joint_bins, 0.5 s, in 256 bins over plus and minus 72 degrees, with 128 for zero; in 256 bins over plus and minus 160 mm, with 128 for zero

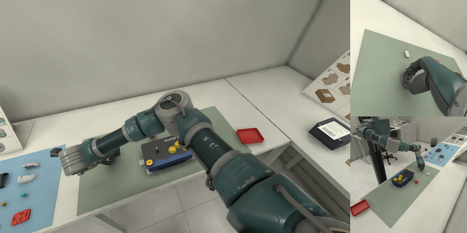R joints 81 -2 -110 83 -128 90 -54, 522 123 19, 0 0 -100, 85 -53 0, 11, tips 15 32 124, 24 58 126, 6 59 125, -10 43 56, -22 42 51. Torso joints 691. Base. Head -20 46. Camera 130 -29 612, 65 -24 -72, -34 -94 0

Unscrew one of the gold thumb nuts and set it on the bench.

129 130 138 129 134 143 135 69 128 121 128 128 136 128 128 135 128 128 126 134 129 126 133 128 128 128 128 128 128
